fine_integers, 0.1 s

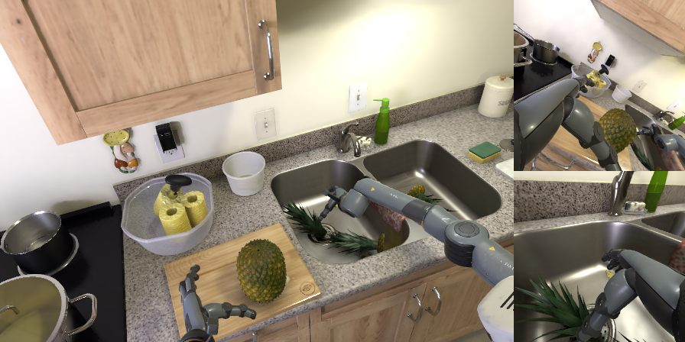R 843 -77 839, 41 41 -82, 71 -71 0, 96, tips 17 -25 116, 31 121 114, 6 116 120, -19 115 116. L 425 366 1146, 49 -76 -42, -84 -54 0, 96, tips 17 37 106, 32 -130 106, 6 -131 108, -20 -130 104. Camera -50 366 1844, 76 -17 -63, -30 -95 -11
84335,-7691,83860,-25759,-10673,-8176,9600,1705,-2508,11617,3076,12100,11370,560,11563,11962,-1885,11539,11617,42495,36577,114580,20093,-10940,12826,9600,1713,3667,10636,3183,-12988,10612,560,-13087,10777,-2045,-13025,10437

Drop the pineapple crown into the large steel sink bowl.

84227,-7753,83941,-25757,-10673,-8172,9600,1716,-2227,11694,2976,11600,11770,560,11579,11916,-1851,11569,11604,42491,36579,114580,20095,-10939,12826,9600,1722,3715,10572,3148,-12988,10617,560,-13089,10771,-2030,-12967,10443
